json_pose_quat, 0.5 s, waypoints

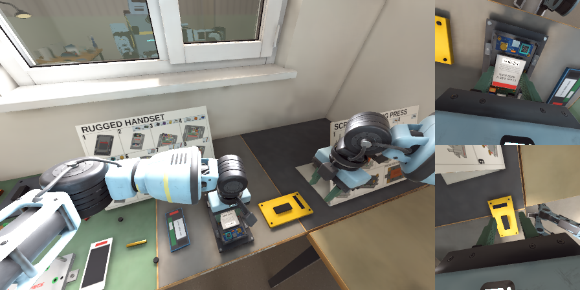R 433 -325 136, 0 0 -100, -97 -25 0, 48. L 418 -49 35, 0 -1 -100, -26 97 -1, 55. Base. Head -3 41. Camera 190 -4 537, 75 -4 -66, -5 -100 0
{"right": {"position": [0.433, -0.325, 0.136], "rotation": [0.002, -0.791, 0.612, 0.000], "gripper": 0.048}, "left": {"position": [0.418, -0.049, 0.035], "rotation": [0.003, 0.129, -0.992, 0.003], "gripper": 0.055}, "base": [0.000, 0.000, 0.000], "head": [-0.050, 0.720]}

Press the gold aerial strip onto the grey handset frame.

{"right": {"position": [0.433, -0.324, 0.135], "rotation": [0.004, -0.791, 0.612, 0.001]}, "left": {"position": [0.418, -0.049, 0.042], "rotation": [0.001, 0.132, -0.991, 0.004], "gripper": 0.070}}
